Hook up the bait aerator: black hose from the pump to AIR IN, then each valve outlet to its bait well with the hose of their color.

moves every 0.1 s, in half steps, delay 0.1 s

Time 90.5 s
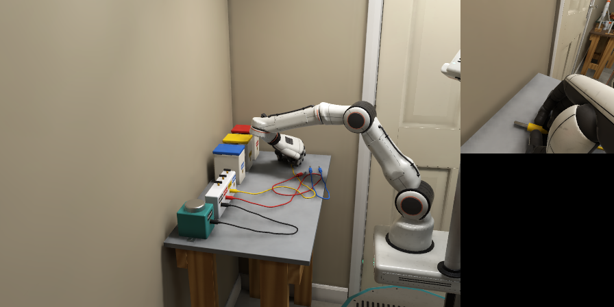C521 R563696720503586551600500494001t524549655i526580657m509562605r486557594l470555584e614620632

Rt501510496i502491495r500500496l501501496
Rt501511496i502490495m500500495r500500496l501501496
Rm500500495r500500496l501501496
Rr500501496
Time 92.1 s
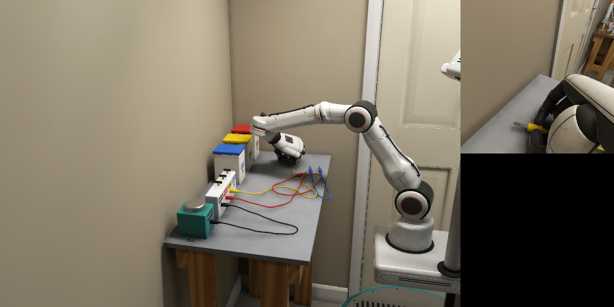C521 R561693720500586551600500499000t524551654i527579656m509564589r486561579l469560572e614619631

R474462498500464503500
R471472496499464504500
R471480496499464504500
R470490493499462504500
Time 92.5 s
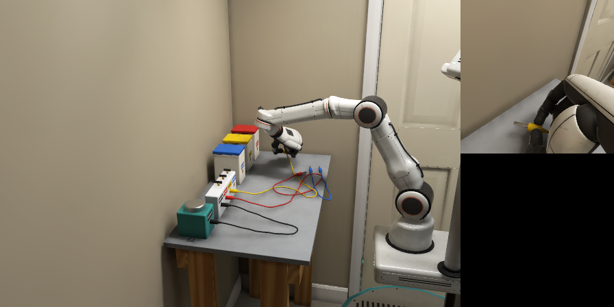C521 R553685720483586548596503529000t524551654i527579656m509564589r485561579l469560572e622613624

R470496490498462506500
R472498487498462506500
R475498484498464506500
R477498478498464506500
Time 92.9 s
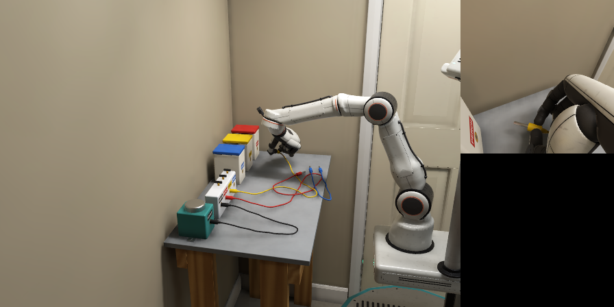C521 R546685717469586541585506552000t524551654i527579656m509564589r485561579l469560572e628610621

R479498474498462506500
R481498468495462506500
R486498462495464506500
R487498458496464505500
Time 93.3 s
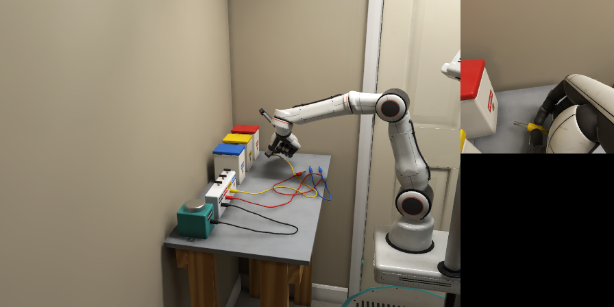C521 R540685710456585529567510573000t524551654i527579656m509564589r485561579l469560572e637606616

R485500454495462504500
R481502456493464502500
R479502462492468501500
R478504473492474501500
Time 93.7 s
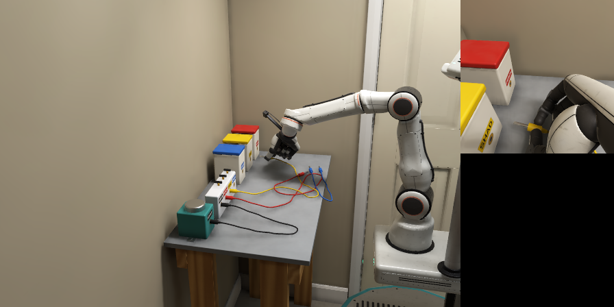C521 R535686699449585511543515589000t524551654i527579656m509564589r485561579l469560572e646603611

R480504483493482500500
R489502492496490499500
hold
hold
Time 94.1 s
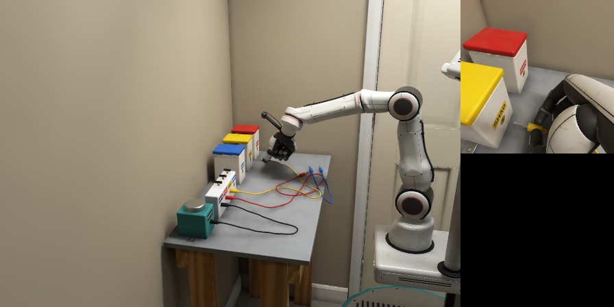C521 R532686696449586503535517592000t524551654i527579656m509564589r485561579l469560572e645603612

hold
hold
R496498502
R489498504
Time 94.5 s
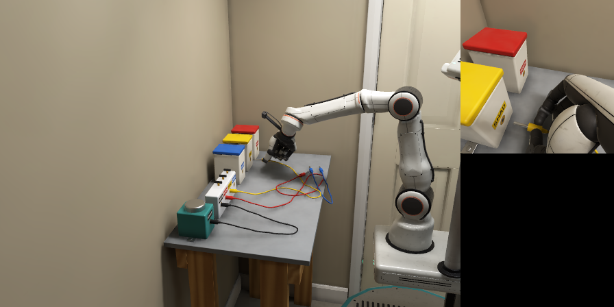C521 R532686696448586503535517592000t524551654i527579656m509564589r485561579l469560572e645604612

R485498504
R485496504
R486496505
R488498503
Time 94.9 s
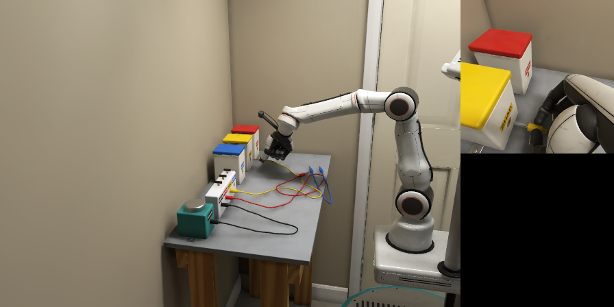C521 R528686697449586503535517592000t524551654i527579656m509564589r485561579l469560572e643604613

R488498503
R490498503
R496500502
hold
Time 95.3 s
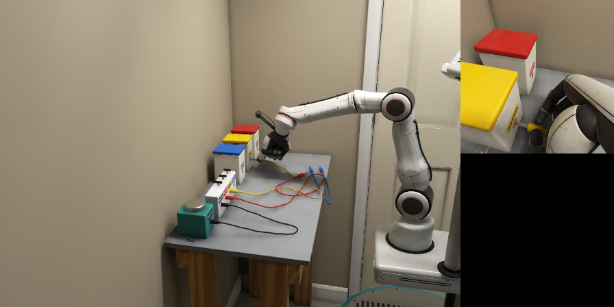C521 R526686698449586503535517592000t524551654i527579656m509564589r485561579l469560572e640605614

hold
R499496502t503514494i502487494l501499501
R496498502t504523488i504479487m500499501r500499501l501499502
R494498501t505530482i505472481r500500501l501499501
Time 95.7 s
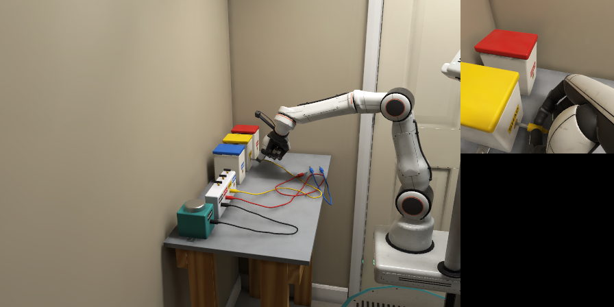C521 R525686698449586503535517592000t525551654i527578656m509564589r485561579l469559572e640605615

R494498501i506472480
R493498502i506472481m500501499r500501499l500501499
R492496501t505526486i505476485m500501497r500501497l500501498
R489496502t504522489i504479488r500501497
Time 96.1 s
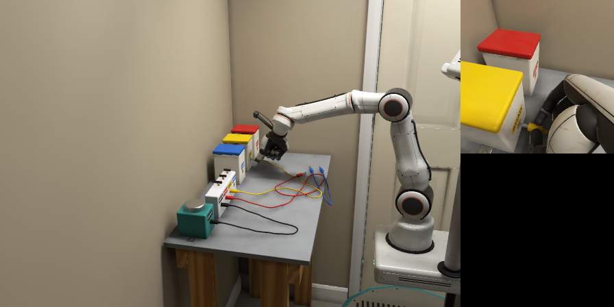C521 R524686698449586503535517592000t524551654i526578657m510564589r486561579l469560572e638605615

R486496502500498500500t505525487i505477486m500500499r500501499
R483498502t506527484i506474483l501500501
R483498502500500500500t506530482i506472480m500500501
R480496503t506531481i507470479
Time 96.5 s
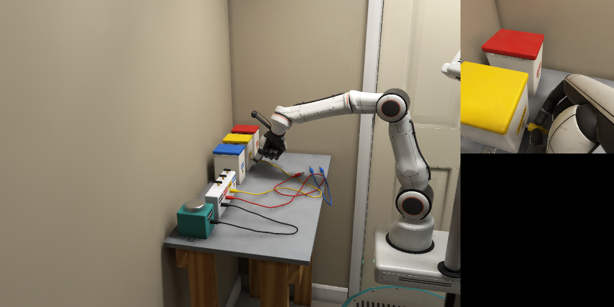C521 R522686699449586503535518592000t524552654i526579657m510564588r486562579l469560571e637606616

R478498503502502501500
R475498504t506531482
R475498504
R476498502
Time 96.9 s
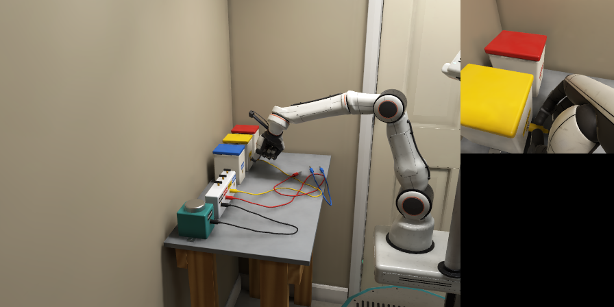C521 R519686700449586504536517592000t522552654i526579657m510564588r486562579l469560572e634607617

R476498502
hold
hold
hold
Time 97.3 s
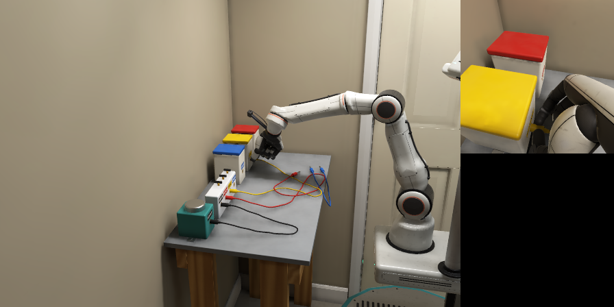C521 R518686700449586504536518591000t520553654i526579657m510564588r486562579l469560572e633607618

R492498501t504516492i503483490
R500496500t501500500i500499500
R503496500500500500500t500499500i500501500
R501498498t500498500i500502500
R502500497t500498500i500502500
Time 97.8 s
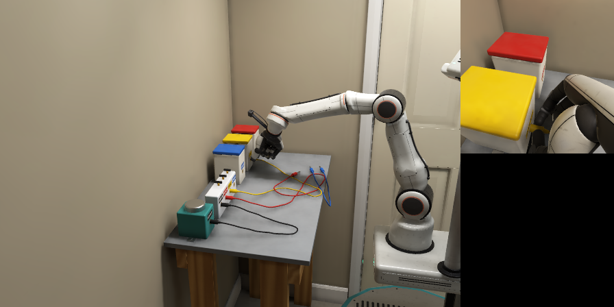C521 R518686700448586504536518592000t520551654i526581658m510564588r486562579l469560572e634607617

R505498496t500497500i500502500
R518484493501508498500t502492500i499510499m500498506r500498505l501498505
R531468488501518498500t502490500i498513498m500497510r500499506l500499505
R543464482503526500500t503494501i499509499m499498512r500498505l501497508
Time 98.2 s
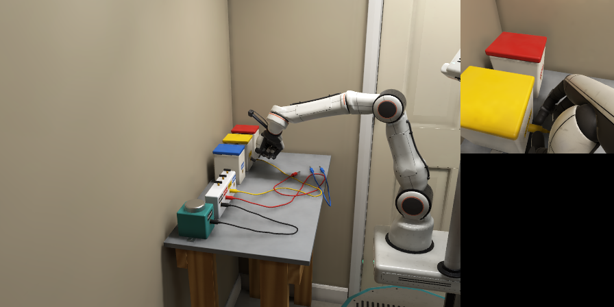C521 R520685700449586505538517591006t521547654i525585657m510564590r486561580l469559573e635606617

R550472480502532497500i500502500m499500509r500496506l500499505
R550480480502536497500m500501506r500499505l500500502
R548490479502536497500t501500500m500500504r500501505l500500502
R546498479502534497500r500500503l501500502
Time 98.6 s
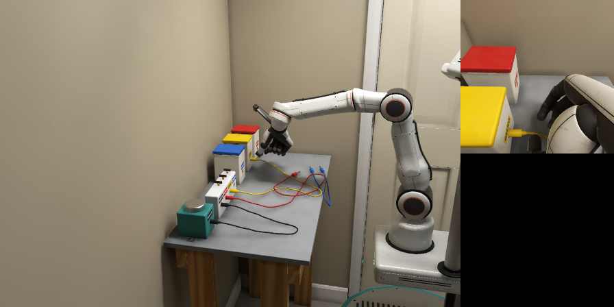C521 R530678696452586519558515580015t523541655i525593657m509562603r486558589l469557580e639605613

R542500481504536495500r500498504
R540502480502536494500r500499502l501500502
R540504480501536496500r500499502l500499502
R540506483501536496500r500500501
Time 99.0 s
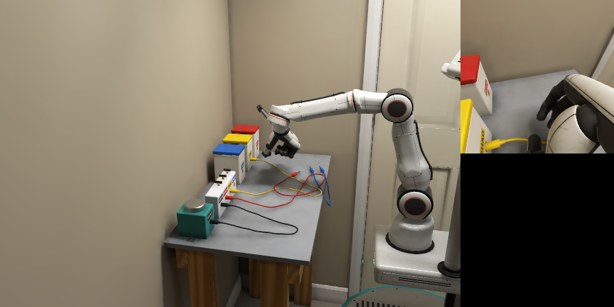C521 R540678692461586532578512562015t524541655i525593657m509561605r486557593l469557583e638605612

R540506483501536496500l500499501
R540504483501536496500l501499501
R540504483501534496500
R539504482499534494500
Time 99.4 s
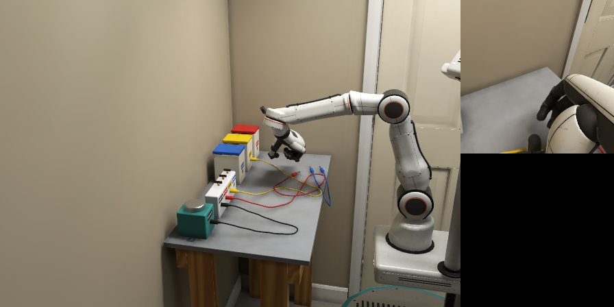C521 R549679689473586542592510539015t524541655i525593657m509561605r486557594l469556584e635606612

R539504482499536494500
R540506483501538496500
R540506483501536496500
R539504484499536494500
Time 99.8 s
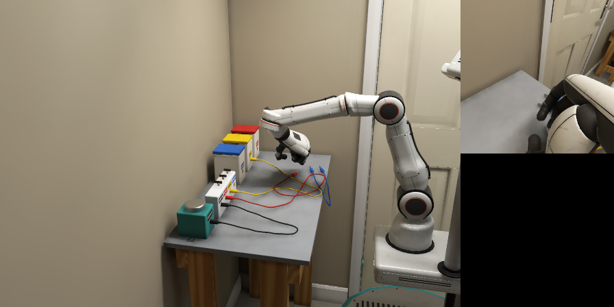C521 R558680685487587548599507514015t524541655i525593657m509561605r486557594l470555585e632607613

R539506484499536494500
R539508484499536494500
R539508484498536496500
R538512489498536496500
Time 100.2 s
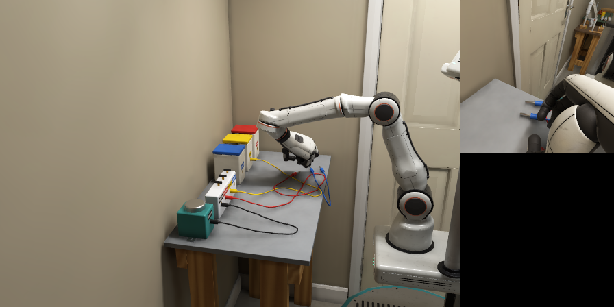C521 R568681681502587549599504487015t524541655i525593657m509561605r486557594l470555585e629608615

R534516491498536496500
R530522493498536496500
R525526496498532496500
R518524499498524496500
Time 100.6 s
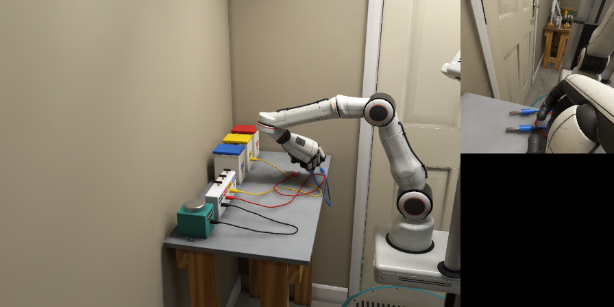C521 R576686679519587545591502458015t524541655i525593657m509561605r486557594l470555585e625611619

R512522501498516499500
R506512502500508500500
hold
hold
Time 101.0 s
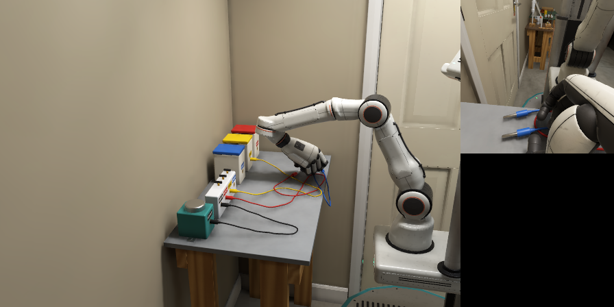C521 R579690679525587542586500449015t524541655i525593657m509561605r486557594l470555585e623612621

R504508515497486500500t500502500i500497500
R507520528497474500500t500505500i500495500
R508524523500480500500i500495500
R506524512i500495500
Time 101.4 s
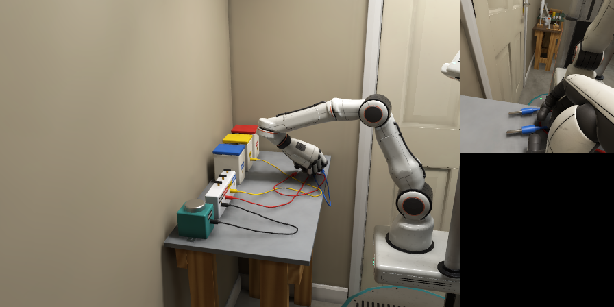C521 R579693683520588544591499459010t524544655i525590657m509561605r486557594l470555585e624611621

R502514504t500502500i500495500
R502506501t500502500i501495500
R502500501499498502500t500503500i501494500
Rt500503500i501494500
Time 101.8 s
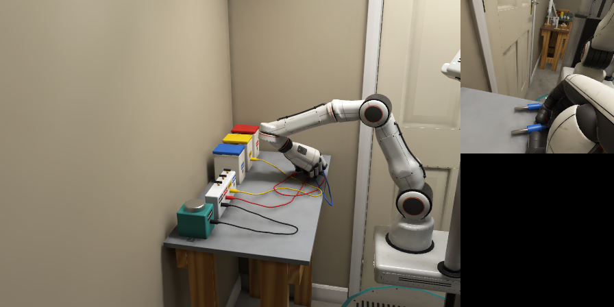C521 R579696684519587544592500461005t524547655i525585657m509561605r486557594l470555585e624611621

R503498500500500500500t500504500i500494500
Rt500501499i500498498r500500499
Rt501505497i501495496m500501497r500500497l500501497
R500500500t501507496i502493495m500500495r500500496l501500496
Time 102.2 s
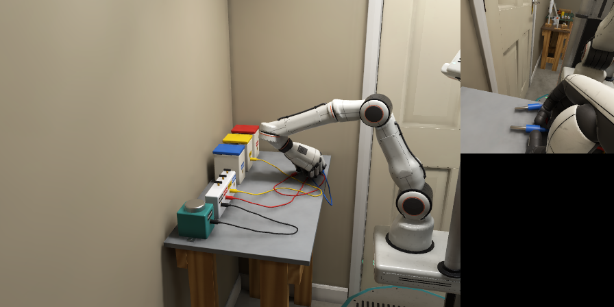C521 R579696684519588544592500461001t524549655i526581658m509561605r486557594l470555585e624611621

Rt500503498i500497498r500500496l501501496
Rt500504498i500496499m500500495r500500496l501501496
Rt500504499m500500496r500500496
Rm500500496r500500496l500501497
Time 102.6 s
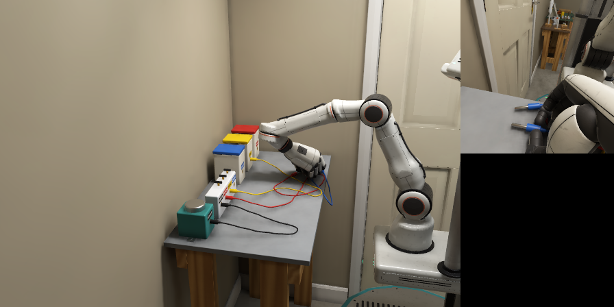C521 R579696684519588544592500461000t525550654i526579655m509562600r486557589l470557580e624611621

Rm500500496r500501496l500501497
R500484503500498500500
R496460505502492501500m500500496r499501496l500501497
R487436508502484501500t501506498i501495499m500501496r499501496l500501497
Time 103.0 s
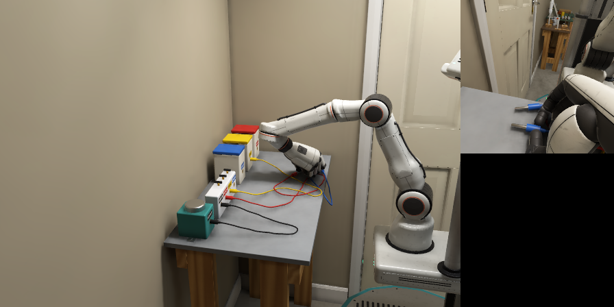C521 R579694684518588545593500463000t524550654i526579656m509562594r486558584l470558576e625611620

R472418511502474501500i501496499l500501497
R459418514503468502500t501507497i501495498m500502498r500502498
R453428512503466502500i501493497
R450440510502464504500t500508496i501492496m500501499r500502499
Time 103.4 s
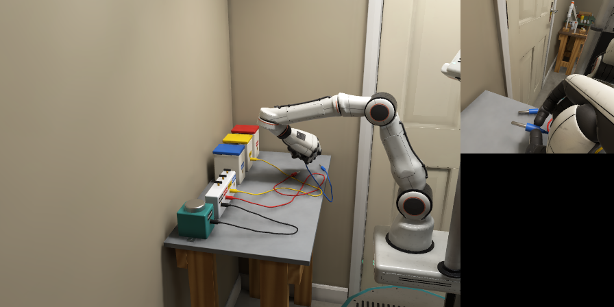C521 R571677687507587548598502482000t525551654i526579657m509564590r486559580l469559572e628609617

R448446509502464504500t501509496i502491495r499502499
R449452504502464504500t501510495i502490494
R450458497502464504500t501511495
R453464490502464507500t501512495i502489495
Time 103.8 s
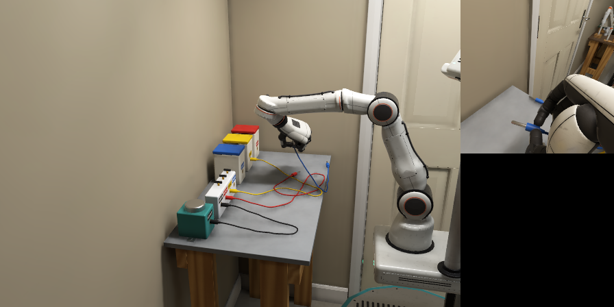C521 R559666688492587548599504510000t525551654i526579657m509564589r485561579l469559572e629608614

R455470484501464508500
R456472475500462507500
R458478469500464507500
R460482463498464509500
